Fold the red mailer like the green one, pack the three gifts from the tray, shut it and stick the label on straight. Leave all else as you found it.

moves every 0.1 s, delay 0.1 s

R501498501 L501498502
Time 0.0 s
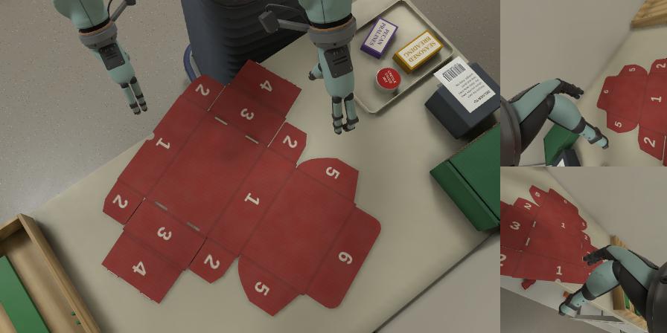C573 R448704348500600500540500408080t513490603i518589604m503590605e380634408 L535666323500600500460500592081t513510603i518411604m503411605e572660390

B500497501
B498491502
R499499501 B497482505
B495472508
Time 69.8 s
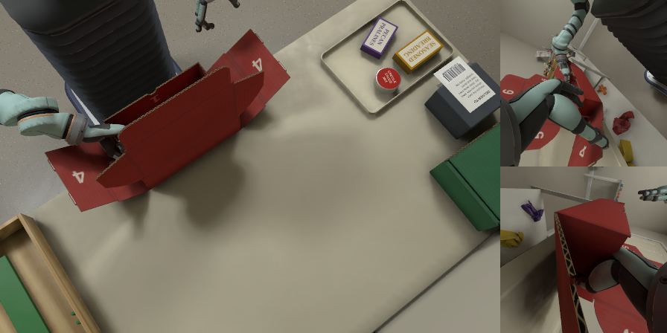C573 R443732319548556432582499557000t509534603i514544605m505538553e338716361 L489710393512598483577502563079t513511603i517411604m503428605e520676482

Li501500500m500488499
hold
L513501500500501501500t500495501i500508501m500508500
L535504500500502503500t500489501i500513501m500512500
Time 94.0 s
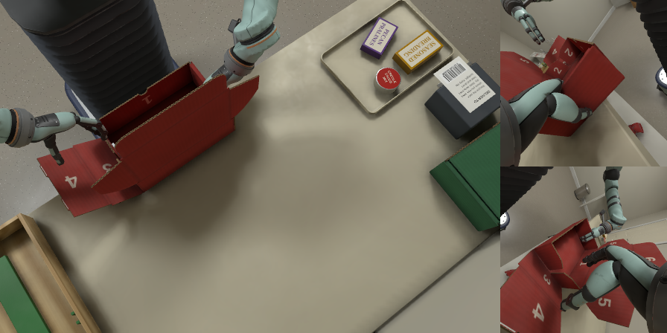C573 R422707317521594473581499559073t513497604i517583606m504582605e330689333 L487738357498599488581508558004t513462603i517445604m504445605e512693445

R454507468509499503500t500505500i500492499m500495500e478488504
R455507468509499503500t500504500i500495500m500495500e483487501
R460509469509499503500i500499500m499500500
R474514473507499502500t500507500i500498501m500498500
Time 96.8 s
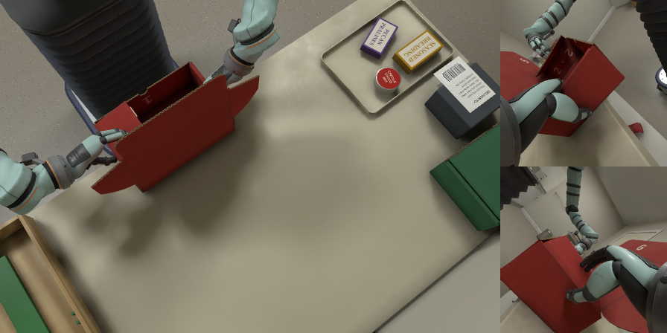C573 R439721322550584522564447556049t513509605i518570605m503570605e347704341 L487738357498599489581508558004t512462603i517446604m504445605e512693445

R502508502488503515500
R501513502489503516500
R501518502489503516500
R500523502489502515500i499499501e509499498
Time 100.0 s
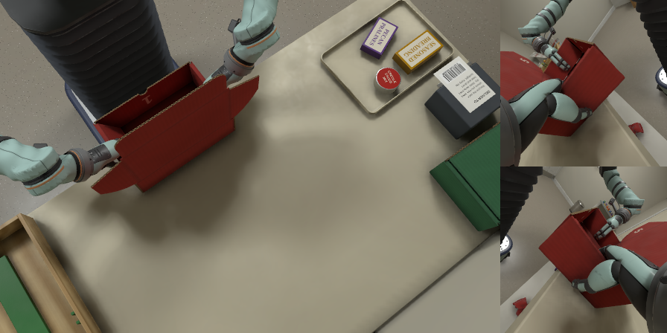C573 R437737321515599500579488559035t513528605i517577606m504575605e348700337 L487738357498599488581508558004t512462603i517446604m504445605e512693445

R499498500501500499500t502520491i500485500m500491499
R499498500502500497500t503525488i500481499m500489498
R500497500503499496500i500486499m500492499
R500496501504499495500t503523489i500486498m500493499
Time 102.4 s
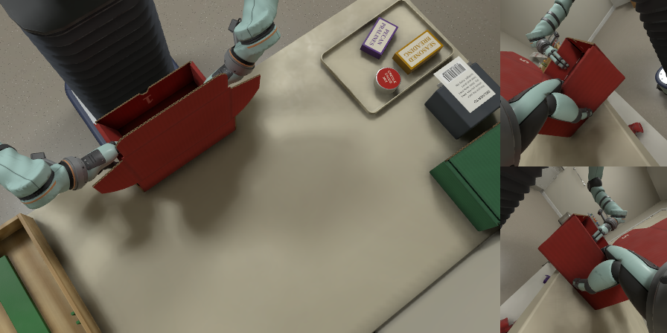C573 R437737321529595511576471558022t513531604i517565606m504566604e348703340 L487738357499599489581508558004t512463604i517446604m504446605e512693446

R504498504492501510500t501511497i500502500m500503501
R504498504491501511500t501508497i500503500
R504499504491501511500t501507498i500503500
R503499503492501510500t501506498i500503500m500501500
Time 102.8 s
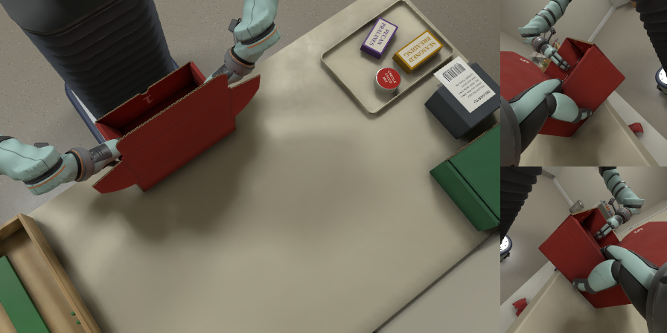C573 R437737321513599499580490559027t512529604i517569605m504569605e349700336 L487738357498599488581508558004t512462604i517446604m504446605e512693445

R502498502495501506500t501506498i500502500m500501500
Ri500502500
Rt501506499i501500500m500501500
hold
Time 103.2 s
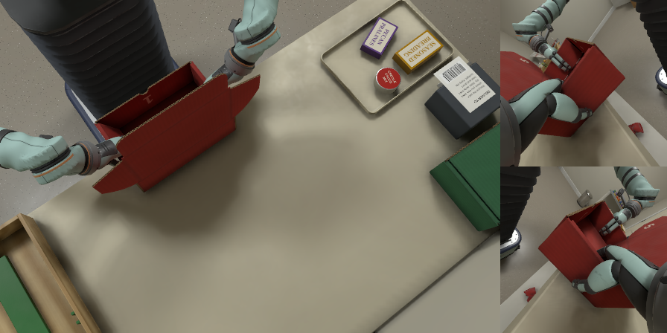C573 R437737321506600493581500559030t513528605i517572605m503570605e350698334 L487738357498599488581508558004t512462604i517446604m504446605e512693445

Rt501509498i500498500
R500499502t501517494i499492500m500496500
Rt503526488i499486499m500493499
R499499501501500499500t503528486i500485498m500492498
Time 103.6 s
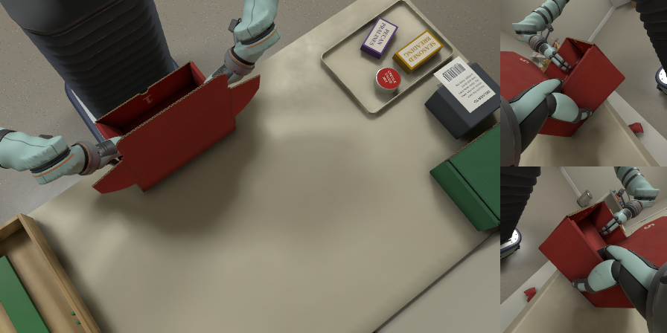C573 R437737321506600493581500559027t512529605i517569606m503569605e350698334 L487738357498599488581508558004t512462604i517446604m504446605e512693445

R499498500503499497500t504529486i500485497m500491498
R499497500503499496500t503527487i500486498
R499497500503500496500
R499497500503500496500t503525488
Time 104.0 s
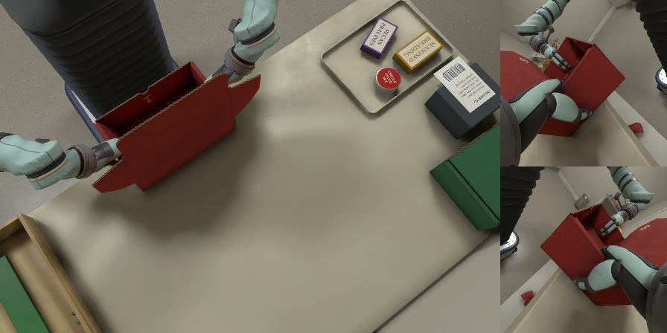C573 R436737321510599496581495559020t513534603i518566605m503566605e349698335 L487738357498599488581508558004t512462604i517446604m504446605e512693445

R499497500503499496500
R499497500503499496500
R499497500503499496500
R499497500502500496500t503521490
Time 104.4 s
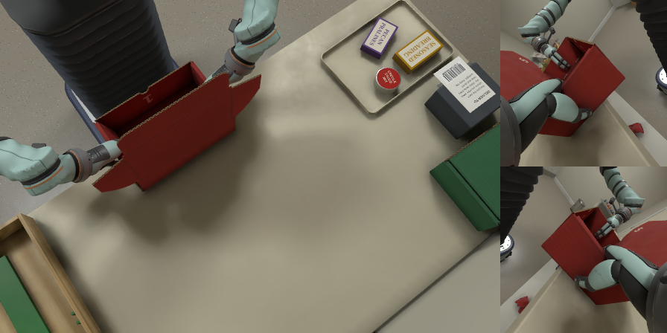C573 R436737320515599500580488559016t513536603i518565605m503565605e348699336 L487738357498599488581508558004t512462604i517446604m504446605e512693445

R499497501502500497500
R500497501
hold
hold
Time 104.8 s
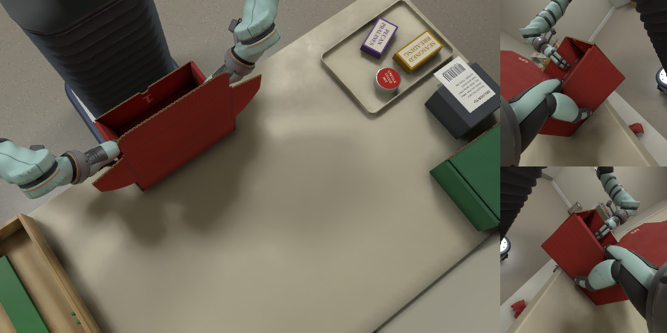C573 R436736320517598502579485559016t513536603i518565605m503565605e347700336 L487738357498599488581508558004t512462604i517446604m504446605e512693446

hold
R501499502497500503500 Lt502476487i500512496
R503500503494501507500
R504500503494501508500
R504500504494501508500
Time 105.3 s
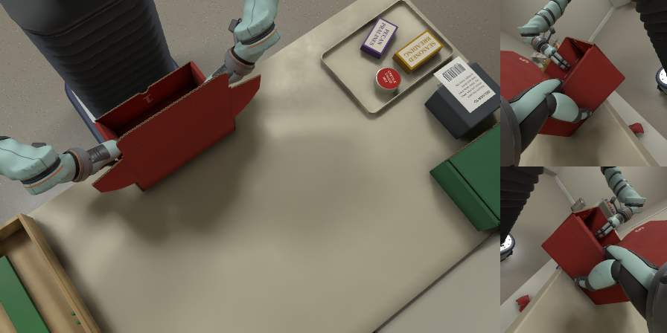C573 R436737320512599497580492559016t513536603i518565605m503565604e348699335 L487738357498599488581508558004t512462604i517446604m504446605e512693446

R503500504495501507500t502522488
R502499503497500504500m500497500
R502499502500500500500t503524487
R501499501502500497500
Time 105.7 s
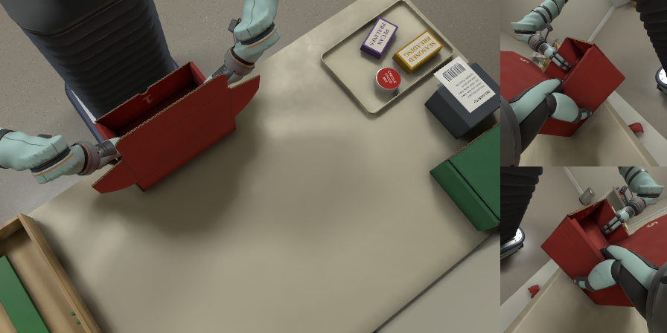C573 R436737321502600491581504558016t513534604i518563605m503563604e350697333 L487738357498599488581508558004t512462604i518446604m504446605e512693445

R500499501503499495500e499507506
R500499501504499494500
R500499501504499494500
R500498501504499495500
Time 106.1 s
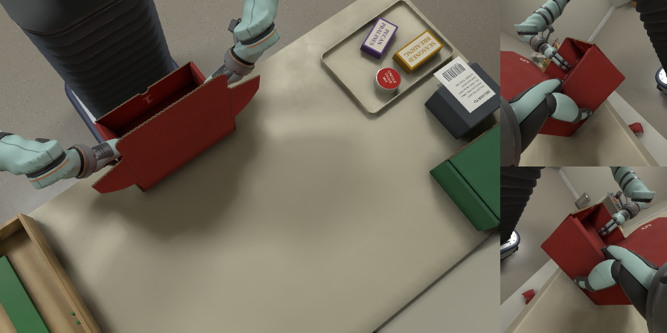C573 R436737321509599495581495559016t513534604i518563605m503564604e349699335 L487738357499599488581508558004t512462604i518446604m504446605e512693445

R500498501504499495500
R500498501504500494500t502522489
R500498501504500494500
R500498501504499495500
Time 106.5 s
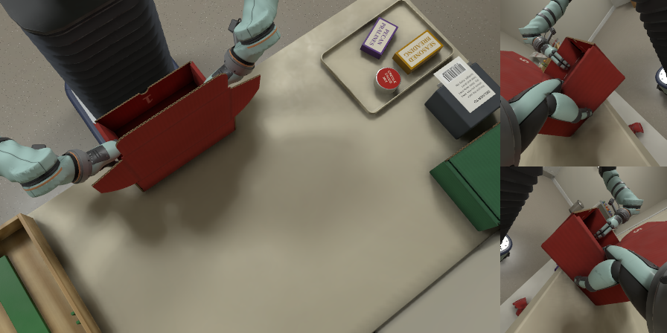C573 R436737320517599501579486559016t513535603i518563605m503564605e347700337 L487738357498599488581508558004t512462604i518446604m504446605e512693445

R501497501503499496500
hold
hold
R502499503500500500500t502517492i500493498
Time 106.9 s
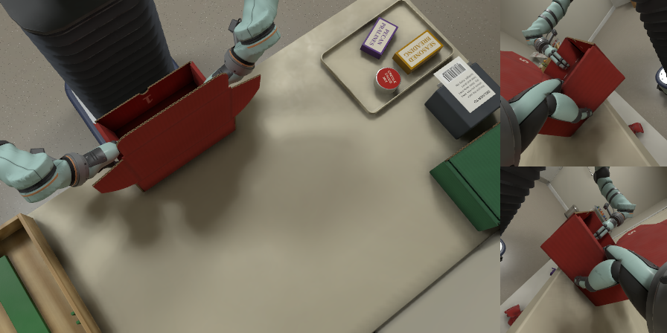C573 R436737320521598505578480559015t513535603i518563605m503564605e347701338 L487738357498599488581508558004t512462604i518446604m504446605e512693445

R503500504t501506498i500498500m500499500
R503501504t500501500i500500501m500499500
R503502504501499499500t500502500i500500501m500501500
R503505503t500503499m500501500
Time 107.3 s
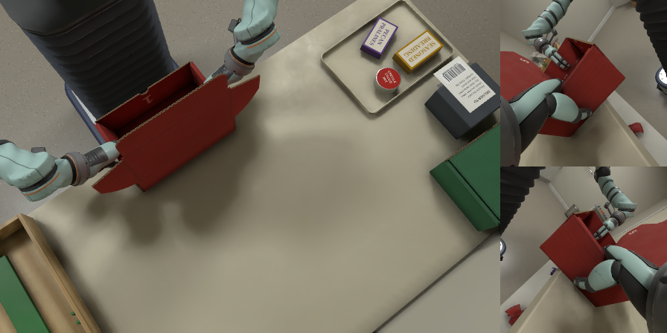C573 R436737321521598504579480559018t512532604i518563605m503563605e347701338 L487738357499599488581508558004t512462604i518446604m504446605e512693445

R502508502499500501500i500499499m500499500
R502509502497500503500t501506498i500498499m500497500
R502511502496500505500t501507498i500497500m500496500
R502512503496501506500t501508498i500497500m500496500
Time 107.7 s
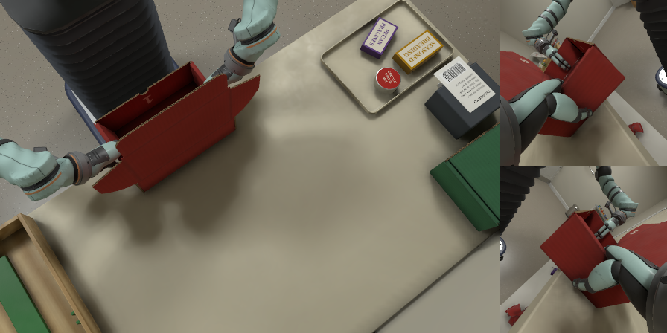C573 R437738321520598503579482559019t512530605i518562605m503563605e348701338 L487738357499599488581508558004t512462604i518446604m504446605e512693445

R502512503495501507500t501509498m500496500
R502513502495500507500t501509497i500496499m500495499
R502514502495500506500t501509497i500495499m500494499
R501510501496501504500t502512496m500495499
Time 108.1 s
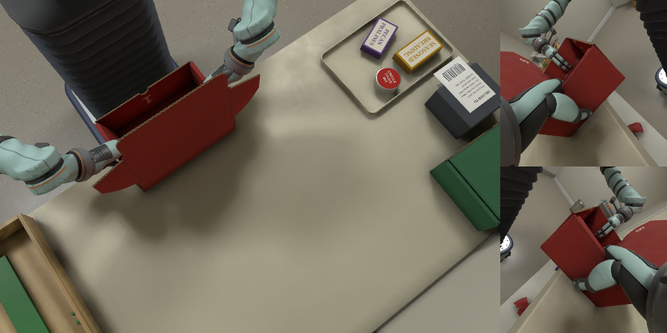C573 R437739321513599499580490559018t512530605i518561605m503560605e350700336 L487738357499599488581508558004t512462604i518446604m504446605e512693445

Rt502514496i500496500
Rt502515495m500495499 L499503499
Rt502516495
Rt502511496i500495499m500497500
R499509500499500501500t503517493i499489497m500495499
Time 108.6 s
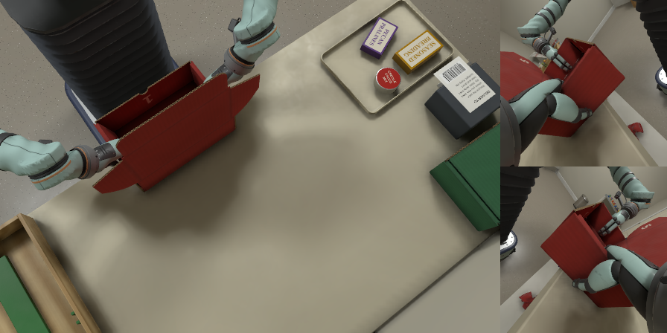C573 R437739321510599496581494559018t512529605i518560606m503559605e350700336 L487738357499599488581508558004t512462604i518446604m504446605e512693445

R498509499499500502500t504526488i499483495m501492498
R497507499t504529486i499481494m501491497
R497505498
R497502498m500491497
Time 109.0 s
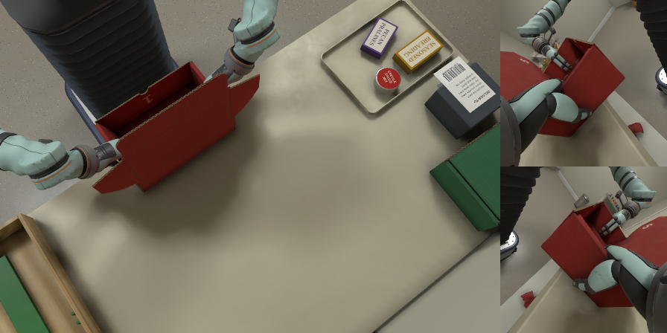C573 R437739321509600496581495559016t512531604i517559605m504559605e350699336 L487738357498599488581508558004t512462604i518446604m504446605e512693445

R496498498500500499500t504527487
R497496498501500497500
R498494499502499496500
R498493500503499497500
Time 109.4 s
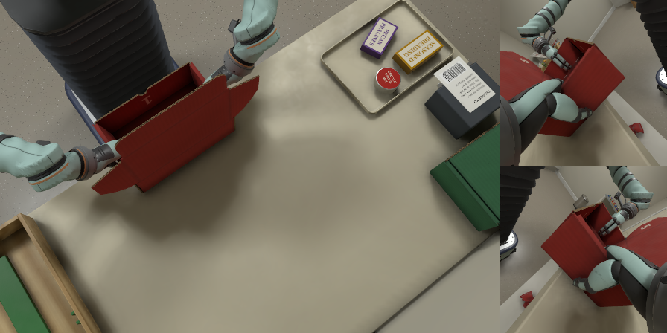C573 R436739321510599497581494559013t512531604i517557605m504557605e349699336 L487738356498599488581508558004t512462603i518446605m504445605e512693445

R498495500502500497500
R498496501502500496500t504528486i500486495m500495498
R498497501503499496500 Lt503478488i499515495m500510496
R499497500
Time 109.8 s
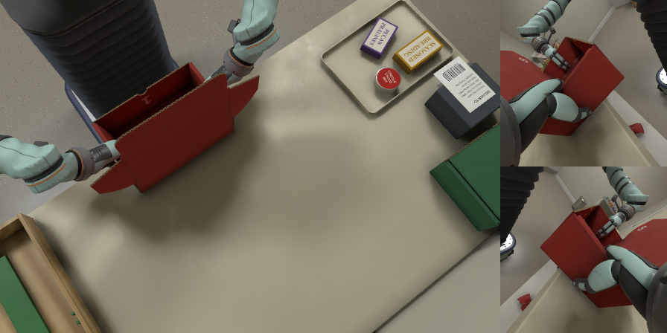C573 R436738321512599498580491559013t512530605i518555605m503556604e348699336 L487738356498599488581508558004t512461603i518445605m504444605e512693445

hold
hold
hold
R498497500503499495500
R498497500504499494500
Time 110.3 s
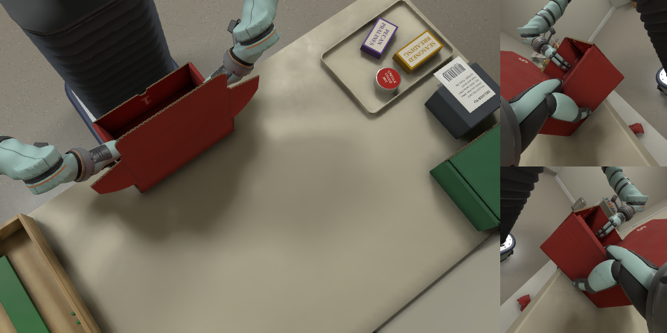C573 R436738320512599498580491559013t512530605i518555605m503556604e348699336 L486738356498599488581508558004t512461603i517445605m503444605e512693445

hold
R498496500m500497499
Rt504530485i499488496
hold
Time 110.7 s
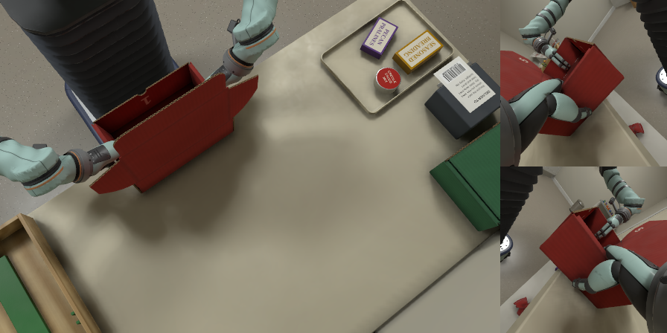C573 R436738321515599500580488559013t512529605i518555605m503556604e348700336 L486738356498599488581508558004t512461603i517445605m503444605e512693445

R499497500t503527487i499489496m500498499
R499499501503499495500t503523490i500492498m500499500
R500501501504499494500t502521491i500494498m501500500
R500503501t502519493i500496499m500501501
R500506502t502519493i500498499m500499500
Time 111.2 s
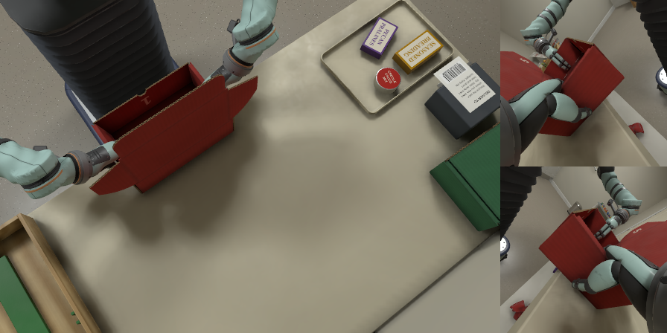C573 R436738321518598502579484559014t512528605i518554605m504556604e348701337 L486738356499599488581508558004t512461603i517445605m503445605e512693445

R500508502500500499500t502518494
R500509501499500502500t502518494i500499500m500500499
R501510501498499503500t502516495i500497499
R501510501497500503500m500501500
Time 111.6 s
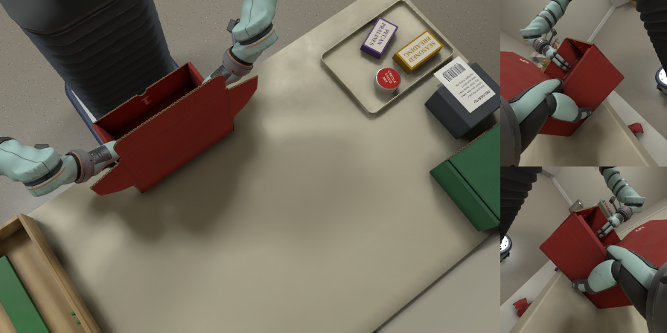C573 R436739321515599500580488559015t512528605i518555605m503556604e348700337 L486738357499599489581508558004t512461603i517445605m503445605e512693445

R501510502497500503500
R501510502498500503500t502514495
R500510501498500502500i500497499
Rt502513496
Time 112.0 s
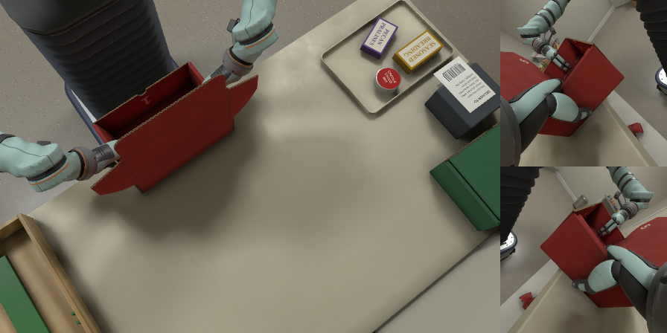C573 R436739321510599496581494559015t512529605i518555604m503557604e349699336 L486738357499599489581508558004t512461603i517445605m503445605e512693445

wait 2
R500509501499499501500t503520493i499492498m500497499 Lt502478488
R499509501499500502500t504528487i499486496m500494498
R499508500499500502500t504529487
R499506500i500485495
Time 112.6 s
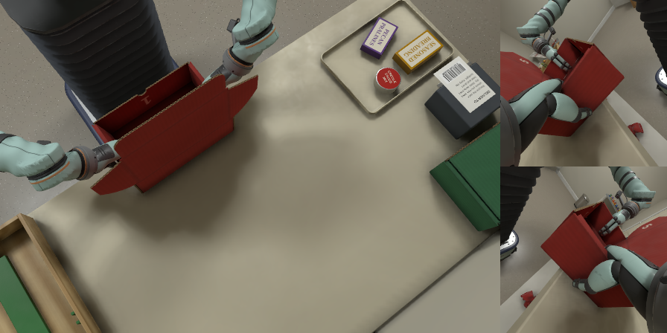C573 R436739321509600496581495559013t512530604i517556604m503557604e350699335 L486738357499599489581508558004t512461603i517445605m503445605e512693445

R498502500500500500500
R498499500501500499500
R498496500501499497500
R498494500502499496500
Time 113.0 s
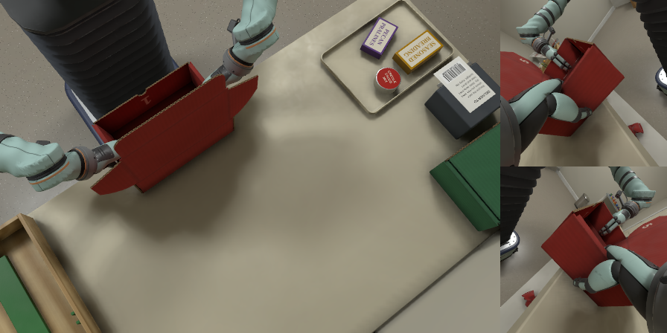C573 R436739321509600496581495559012t512532604i518556604m503557604e349699335 L486738357498599489581508558004t512461603i517445605m503445605e512693445

R498494500502500496500
R498495500502500496500
R498495500503499495500
R498496499504499495500
